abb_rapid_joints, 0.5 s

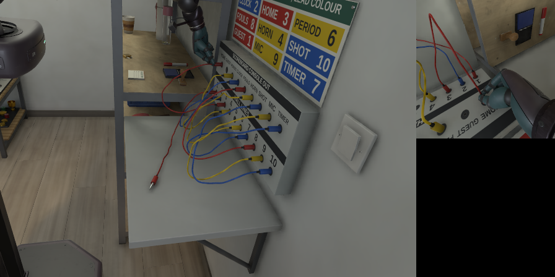R joints -32 65 -1 56 -22 37 -71, 698 291 277, 62 -52 -58, -5 71 -70, 0, tips 18 39 125, 17 54 126, 6 44 66, -10 41 59, -22 41 54. Torso joints 947. Base. Camera 350 -807 607, 28 81 -51, 96 -25 13
MoveAbsJ [-31.7,64.7,-0.8,56.0,-21.7,36.6,-71.5], vmax, fine, tool0;
g_MoveTo 0.0;
Set_thumb [18.5,39.1,124.9];
Set_index [16.7,54.1,126.4];
Set_middle [6.1,43.9,66.2];
Set_ring [-10.3,41.4,58.8];
Set_little [-21.8,40.7,53.7];
Set_torso [946.8];
Set_base [0.0,0.0,0.0];

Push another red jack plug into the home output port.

MoveAbsJ [-31.5,64.2,-1.5,57.3,-22.1,35.2,-71.1], vmax, fine, tool0;
Set_thumb [16.3,52.1,120.4];
Set_index [18.8,38.5,120.8];
Set_middle [6.1,43.9,65.3];
Set_ring [-10.5,42.0,58.4];
Set_little [-20.8,40.7,52.7];
Set_base [-0.2,0.0,0.0];
